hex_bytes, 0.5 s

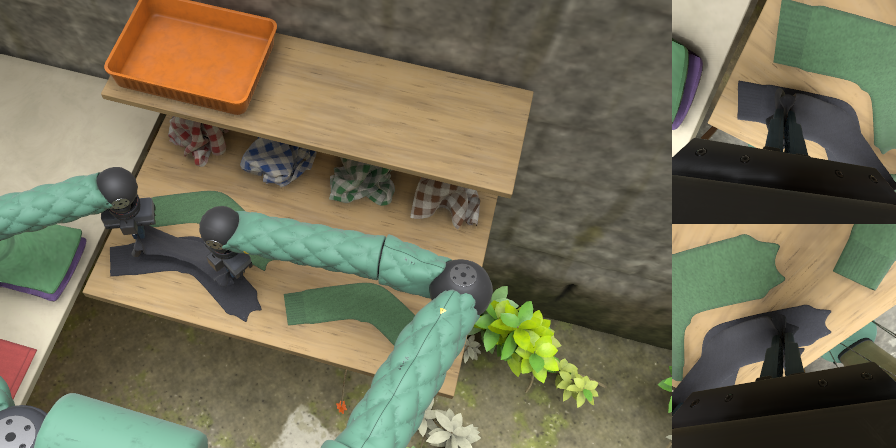R -227 1618 729, 0 100 0, 68 0 -73, 5. L -453 1618 822, 0 100 0, 99 0 12, 4. Base. Camera 1705, 0 89 46, 100 -1 0

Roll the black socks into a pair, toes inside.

8058097F9800800800F117F68157FE800800800FB4800800800
